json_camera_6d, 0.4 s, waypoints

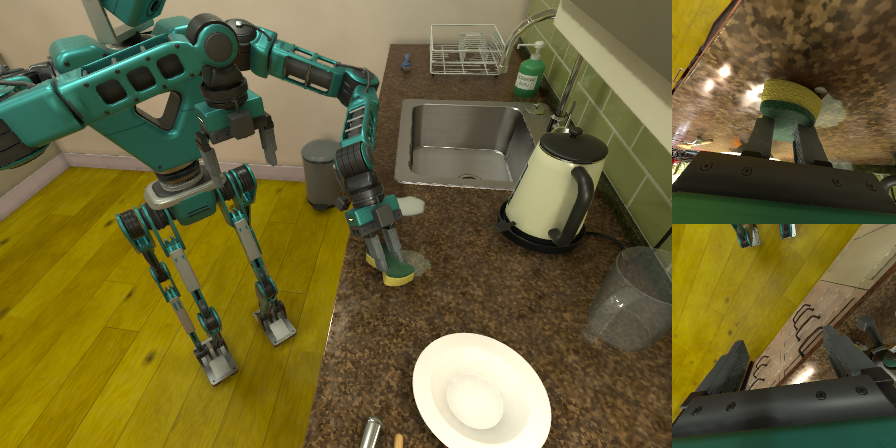R -162 -100 657, 5 74 67, 81 -42 41, 94. L 106 73 736, 34 93 17, 85 -38 36, 27. Camera 1441, -5 -74 -67
{"right": {"position": [-0.162, -0.100, 0.657], "rotation": [-0.591, -0.520, 0.617, 0.805, -0.425, 0.414], "gripper": 0.094}, "left": {"position": [0.106, 0.073, 0.736], "rotation": [-0.396, -0.022, 0.918, 0.853, -0.378, 0.359], "gripper": 0.027}}

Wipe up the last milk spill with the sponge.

{"right": {"position": [-0.161, -0.100, 0.657], "rotation": [-0.591, -0.520, 0.616, 0.805, -0.424, 0.414], "gripper": 0.094}, "left": {"position": [0.162, 0.053, 0.762], "rotation": [-0.401, -0.031, 0.916, 0.853, -0.377, 0.361], "gripper": 0.024}}
